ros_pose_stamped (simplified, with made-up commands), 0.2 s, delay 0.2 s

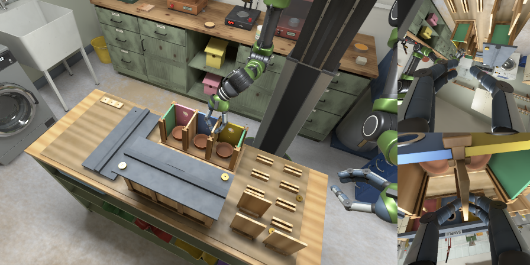R 505 -207 198, 45 19 -87, -22 97 10, 3, tips 0 -10 145, 12 9 146, -12 10 146. L 635 235 423, -29 -76 -58, 95 -18 -25, 21, tips 0 20 146, 12 -18 146, -12 -19 146. Base. Camera 1060 54 936, -53 -33 -78, -56 82 4
right_pose: {position: {x: 0.5045, y: -0.2065, z: 0.1980}, orientation: {x: -0.092, y: 0.962, z: 0.078, w: 0.243}}
right_gripper: {position: 0.0027}
right_thumb: {thumb_x: 0.0000, thumb_y: -0.0102, thumb_z: 0.1448}
right_index: {index_x: 0.0115, index_y: 0.0094, index_z: 0.1463}
right_middle: {middle_x: -0.0115, middle_y: 0.0099, middle_z: 0.1458}
left_pose: {position: {x: 0.6347, y: 0.2348, z: 0.4235}, orientation: {x: 0.647, y: 0.610, z: -0.413, w: 0.197}}
left_gripper: {position: 0.0212}
left_thumb: {thumb_x: 0.0000, thumb_y: 0.0198, thumb_z: 0.1456}
left_index: {index_x: 0.0115, index_y: -0.0183, index_z: 0.1464}
left_middle: {middle_x: -0.0115, middle_y: -0.0187, middle_z: 0.1465}
base: {forward: 0.0000, left: 0.0000, turn_left: 0.000}

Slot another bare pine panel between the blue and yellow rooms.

right_pose: {position: {x: 0.5044, y: -0.2056, z: 0.1697}, orientation: {x: -0.092, y: 0.962, z: 0.078, w: 0.244}}
right_gripper: {position: 0.0000}
right_thumb: {thumb_x: 0.0000, thumb_y: 0.0026, thumb_z: 0.1391}
right_index: {index_x: 0.0115, index_y: -0.0018, index_z: 0.1414}
right_middle: {middle_x: -0.0115, middle_y: -0.0008, middle_z: 0.1411}
left_pose: {position: {x: 0.6347, y: 0.2350, z: 0.4235}, orientation: {x: 0.647, y: 0.610, z: -0.413, w: 0.197}}
left_gripper: {position: 0.0213}
left_thumb: {thumb_x: 0.0000, thumb_y: 0.0197, thumb_z: 0.1456}
left_index: {index_x: 0.0115, index_y: -0.0187, index_z: 0.1465}
left_middle: {middle_x: -0.0115, middle_y: -0.0185, middle_z: 0.1466}
base: {forward: 0.0000, left: 0.0001, turn_left: 0.000}
